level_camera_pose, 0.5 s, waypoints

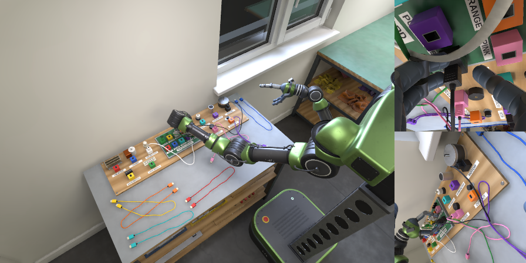R 387 970 1000, -70 62 36, 63 77 -10, 126, tips 0 -75 145, 12 74 146, -12 74 146. L -47 1132 876, 38 92 8, -14 -2 99, 25, tips 0 21 145, 12 -19 145, -12 -22 147. Base. Camera 1995, -1 79 61, 100 2 0
R597743500430562536563577490126t500500500i500500500m500500500 L488783469538592508486498599025t500500500i500500500m500500500 B500500500

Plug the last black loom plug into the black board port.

Rm500499500 L489783468538592507486498599025i500494504m500504499
